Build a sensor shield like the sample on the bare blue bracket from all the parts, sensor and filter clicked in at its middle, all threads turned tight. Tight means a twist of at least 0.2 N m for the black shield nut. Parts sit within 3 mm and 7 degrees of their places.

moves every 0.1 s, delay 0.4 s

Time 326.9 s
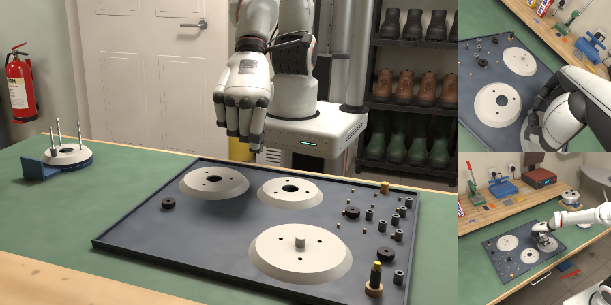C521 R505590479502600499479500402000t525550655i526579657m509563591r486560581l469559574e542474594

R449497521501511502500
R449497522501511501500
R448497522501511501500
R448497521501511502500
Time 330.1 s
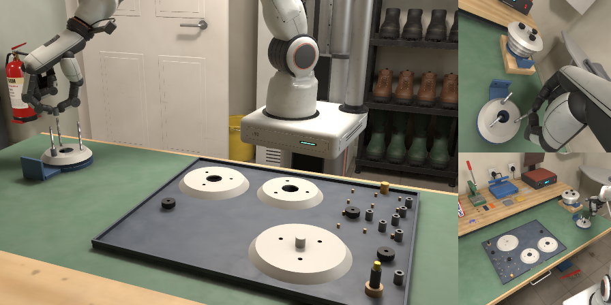C521 R395586523497600500413497451000t525550655i526579657m509563591r485560581l469559574e510482583

R500503501
R501503500
hold
hold
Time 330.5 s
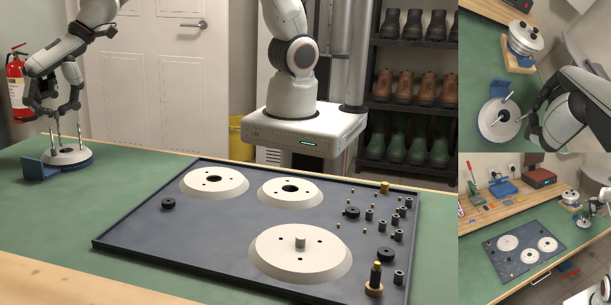C521 R395587523497600500413497451000t525550655i526579657m509563591r485560581l469559574e510482583

hold
hold
hold
R502499501
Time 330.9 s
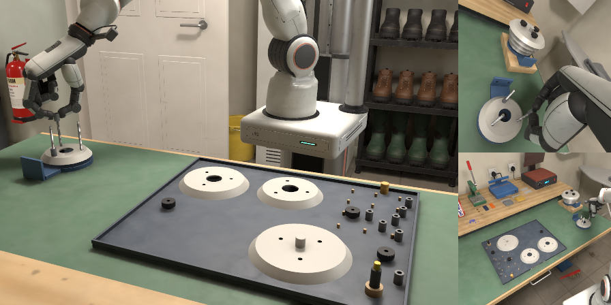C521 R395588523497600500413497451000t525550655i526579657m509563591r485560581l469559574e509482583

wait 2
R501499500
hold
R501501500
R501508501
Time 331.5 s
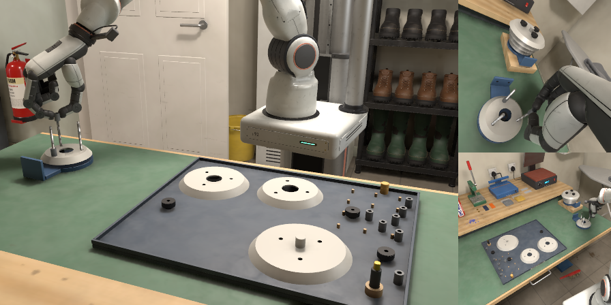C521 R396588523497600500413497451000t525550655i526579657m509563591r485560581l469559574e510482583

R501517501
R501525501
R501528500499500500500
R501525501
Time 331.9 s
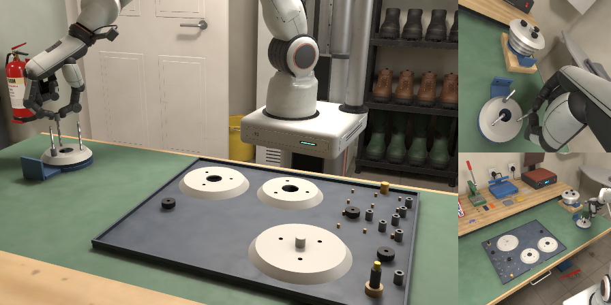C521 R396589523497600500413497451000t525550655i526579657m509563591r485560581l469559574e509482583

R500518501
R501509501
R501502500
hold
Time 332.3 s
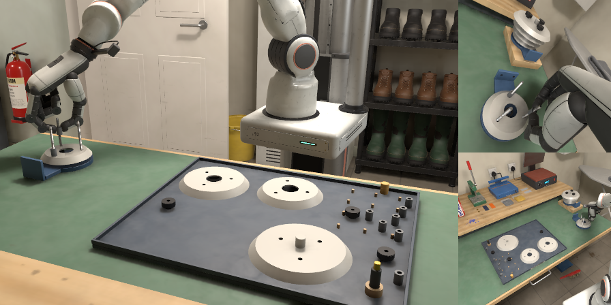C521 R396600523498600499413498450000t525550655i526579657m509563591r485560581l469559574e505485581

hold
Rt500503499i501497499
Rt500501500i500499500
Rt500499500i500501500
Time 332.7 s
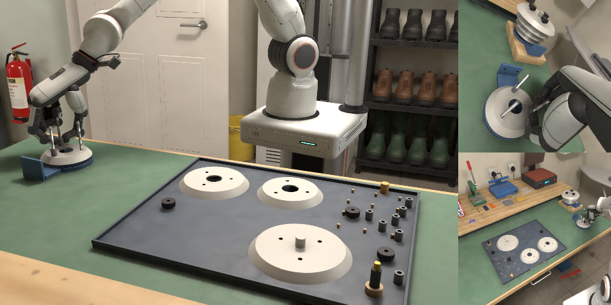C521 R396604523497600499413497451000t525550655i526579657m509563591r485560581l469559574e503485580

R501498501t500498500
Ri500502499
Rt500497500i499503500
Rt500495500i499507500m500500502r500499502l500499502
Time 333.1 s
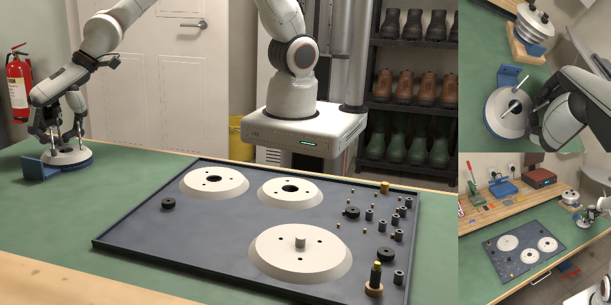C521 R396604523497600499413497451000t524550655i526580657m509563591r485560581l469559574e504485580

Rt500491501i499511500m500499508r500500505l501498505
Rt500494500m500499510r500499506l500499505
Rt500497500m500500509r500499503l500500505
Rm500500506r500500503l500500504
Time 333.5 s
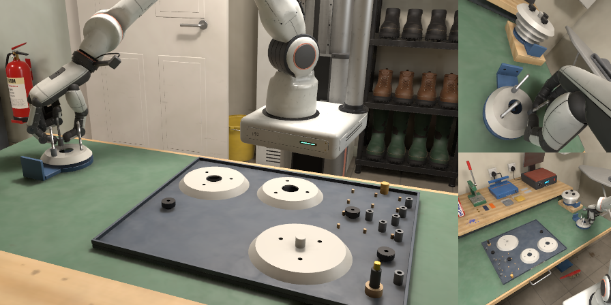C521 R396604523497600499413497451004t524547655i525583657m509563591r486560581l469559574e504485580

Rm500500504r500500503
Rr500500503
Rr500500503l501499502
R501497500r500500503
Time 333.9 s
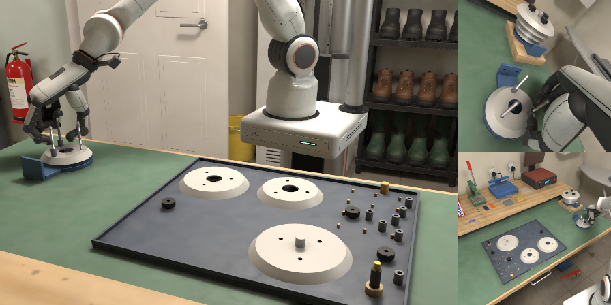C521 R396604523497600499413497451016t524540655i525593657m509562602r486559587l469558580e504485580

R501487500m500500501r500499502
R501474501r500499502l501499501
R501460501
R502451500r500499501
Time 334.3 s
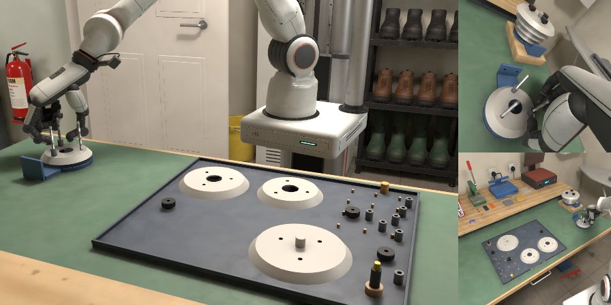C521 R396604523497600499413497451015t524540655i525593657m509562605r486559591l469557583e504485580

R505447498
R512453495501499500500
R527470488501498499500
R541488480500497499500
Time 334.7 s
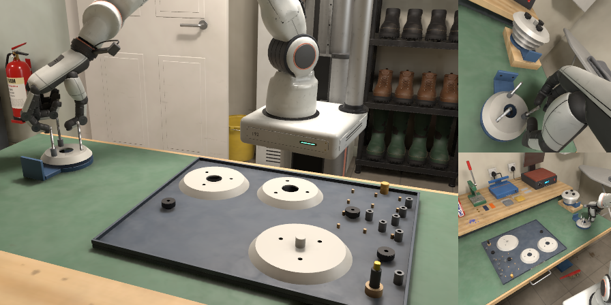C521 R396591523497600499413497451015t524540655i525593657m509562606r486558593l470555584e510482583

R549500476500496499500
R550504477500496499500
R549506477500497499500
R549508477500497499500
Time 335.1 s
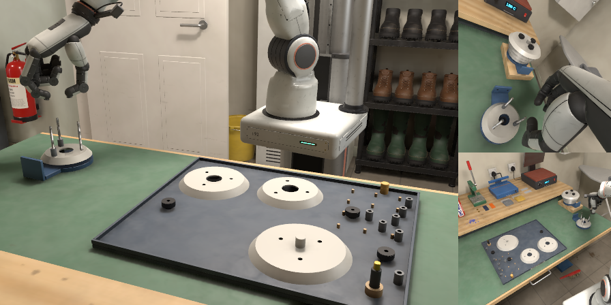C521 R404575519497600499414497449015t524540655i525593657m509562606r486557594l470555584e520478586

R549509477501497499500
R548509477500496499500
R548509476500496498500
R548510477500497498500
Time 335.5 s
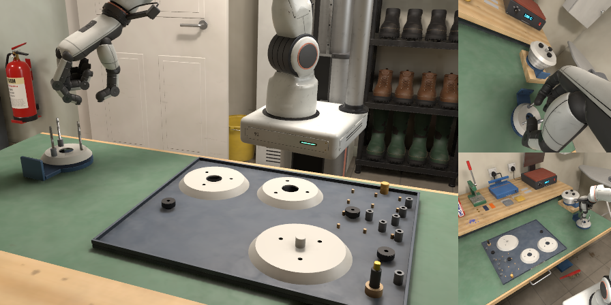C521 R425576508497600499417497445015t524540655i525593657m509562606r486557594l470555584e531475588

R549510477500497498500
R548509478500497499500
R548509477500496499500
R548509477500496498500
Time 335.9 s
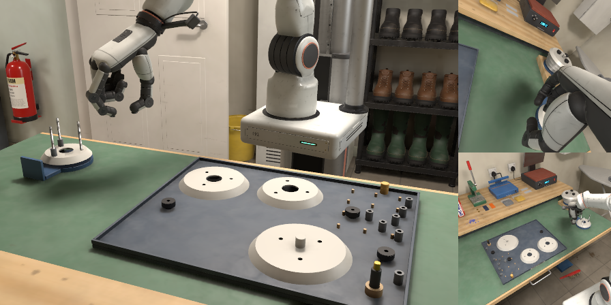C521 R445580498497600500419497441015t524540655i525593657m509562606r486557594l470555584e537474590

R548510477500497498500
R549510477500497498500
R549510477500496498500
R548509477500496499500
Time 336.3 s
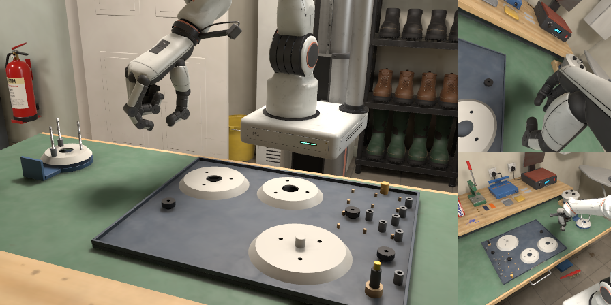C521 R466584488497600500422498437015t524540655i525593657m509562606r486557594l470555584e540474591

R547509478499497499500
R547509478499497498500
R548509477500496498500
R546509477500496499500
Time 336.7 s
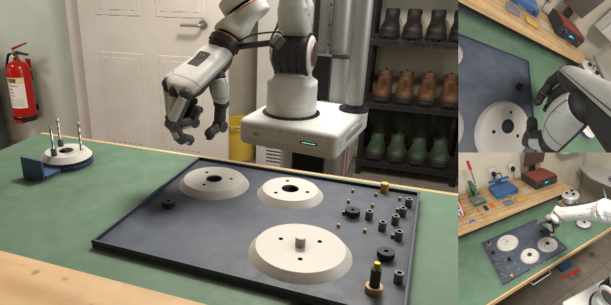C521 R487589478498600500425499434015t524540655i525593657m509562606r486557594l470555584e541474588

R547509478500496499500
R547509478500497498500
R547508477500497498500
R547509478500496499500
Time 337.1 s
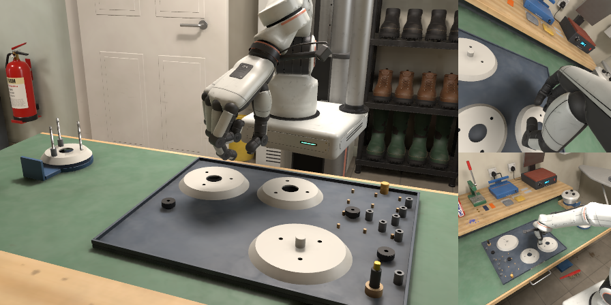C521 R508592468498600500428499430015t524540655i525593657m509562606r486557594l470555584e542475581

R547508478499496499500
R547508478499497499500
R545508479500497498500
R542508480500497498500
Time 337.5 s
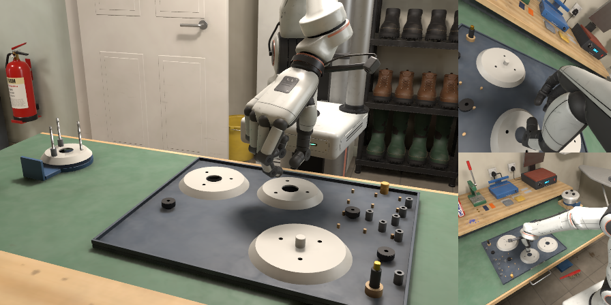C521 R528597458499600501431500427015t524540655i525593657m509562606r486557594l470555584e546478571

R534506483499497499500
R524503489499498499500
R513501495
hold
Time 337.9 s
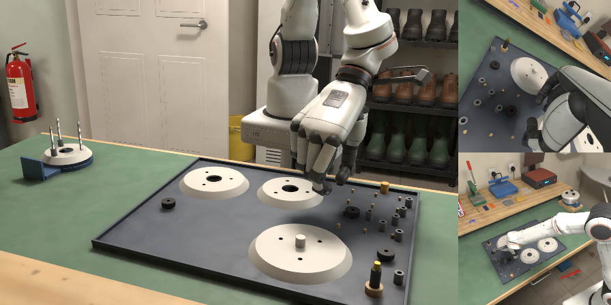C521 R549601448499600501435500424015t524540655i525593657m509562606r486557594l470555584e552482561

hold
hold
hold
hold
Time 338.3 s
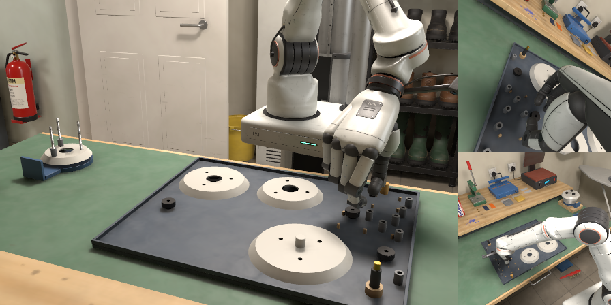C521 R558603443499600501436500423015t524540655i525593657m509562606r486557594l470555584e554484558

R498498501
hold
hold
hold
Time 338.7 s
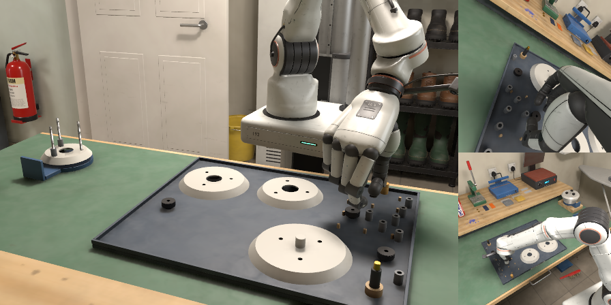C521 R558603443500600500437500423015t524540655i525593657m509562606r486557594l470555584e554484558

R501507499t500505500i500495500
R502514498
R502517499i500495500
R501514500t500502500i501494500
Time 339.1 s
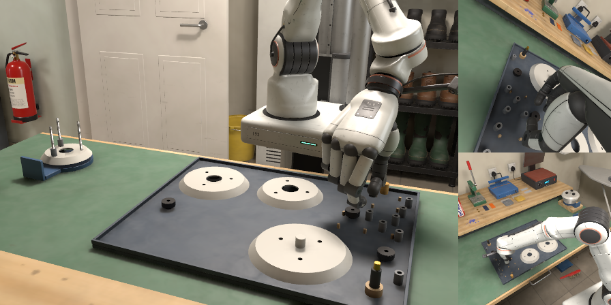C521 R557602443500600500437500423015t524540655i525593657m509562606r486557594l470555584e554484558

R500508501i501494500
Rt500502500i501494500
Rt500503500i500494500
Rt500504500i500494500
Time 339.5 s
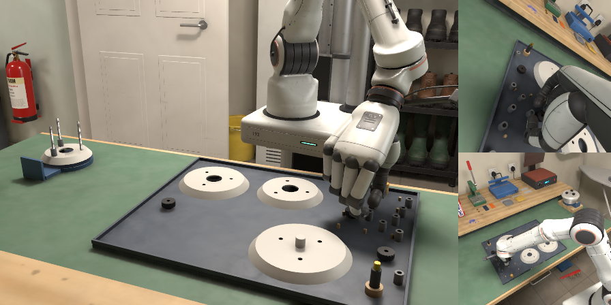C521 R558609443500600501437500423008t524545655i525587657m509562606r486557594l470555584e555486554

Rt500504500i501494500
Rt500500499i500498499
Rt501502498i501497497m500500498r500500499l500500499
Rt501503498i501496497m500499495r500500496l501500496
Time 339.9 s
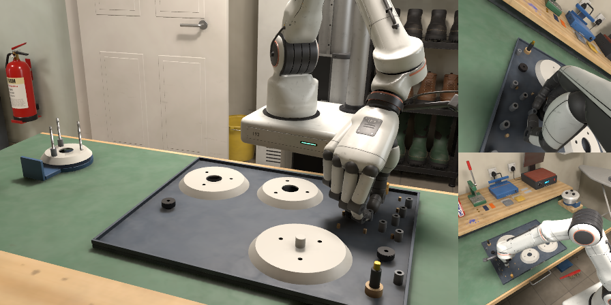C521 R558610443500600500437500423001t524548655i526580658m509562605r486557594l470555584e555486554

Ri501497498
Rt500504499i500496499m500500495r500500496l501501496
Rm500500495r500500496l501501496
Rr500500496
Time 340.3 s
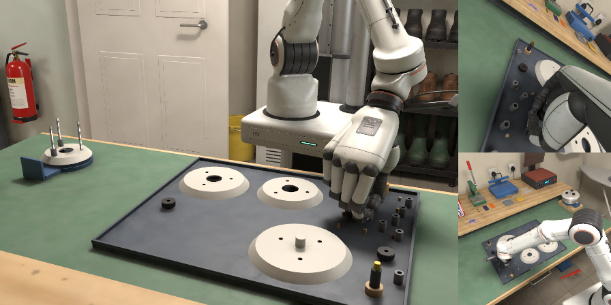C521 R558610443500600500437500423000t525549654i526578656m509561603r486557592l470555583e555486554

Rm500500496r500501496l500501497
Rm500500496r500501496l500501497
hold
R499497501m500501497r499501498l500501498
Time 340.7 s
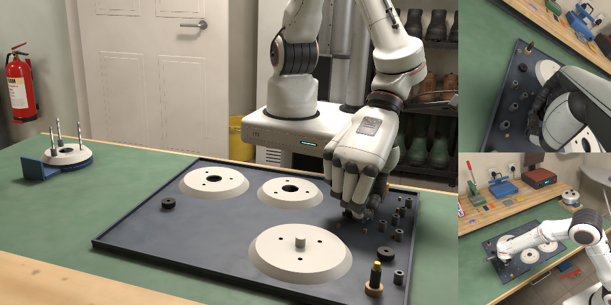C521 R558610443500600500437500423000t524549655i526578657m509561597r486557587l470556578e555486554

R499487502
R496475503500502500500m500502499r499502499
R483472509500506500500
R469476516500510500500
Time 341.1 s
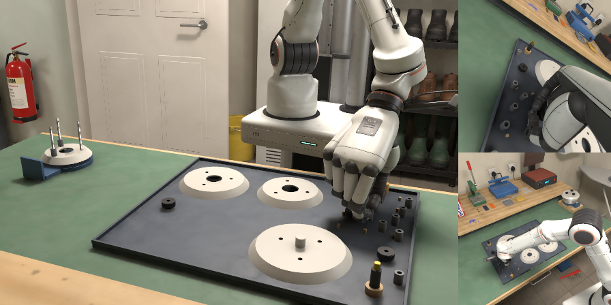C521 R558610443500600500437500423000t524549655i526578657m509561593r486558583l470558575e555486554

R459485522500513500500
R454491524501514500500
R451494525501515500500
R451494526501516500500
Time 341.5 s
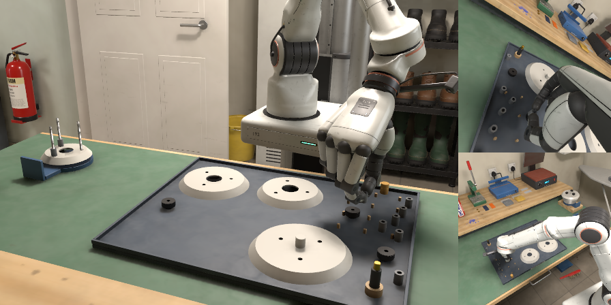C521 R551599446500600500430500428000t524549655i526578657m509563592r485559582l469558574e552482561

R452494526501516501500
R453495525501516501500
R452495525501516501500
R452494525501516501500
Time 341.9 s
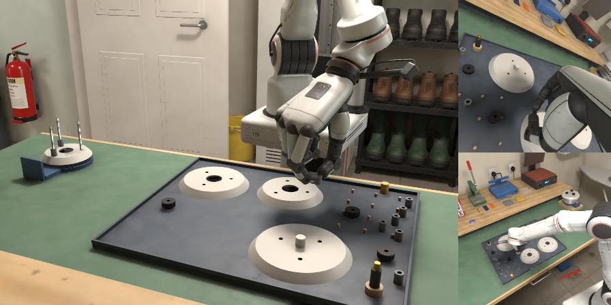C521 R531596456501600500416501445000t524549655i526578657m509563592r485559582l469558574e547479568

R452494525501516501500
R452494525500516501500
R453494525500516502500
R452495526501516502500
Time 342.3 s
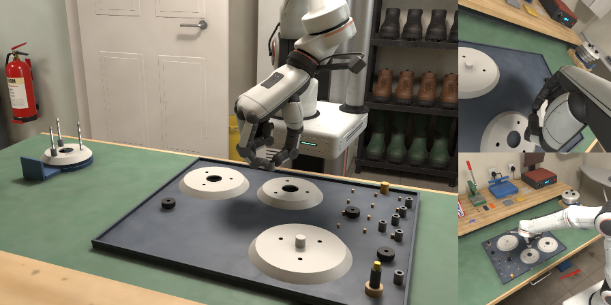C521 R511594467501600500406501466000t524549655i526578657m509563592r485559582l469558574e543477572

R451495525501516501500
R452494524501516501500
R452494525501516501500
R453495525501516501500
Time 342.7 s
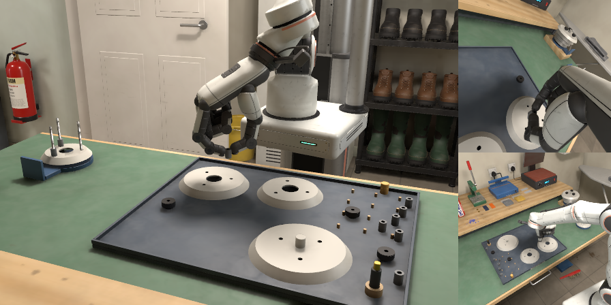C521 R490592477501600500401501490000t524549655i526578657m509563592r485559582l469558574e539477575

R452495525501516501500
R452494525501516502500
R451494525501516502500
R453495525501516501500
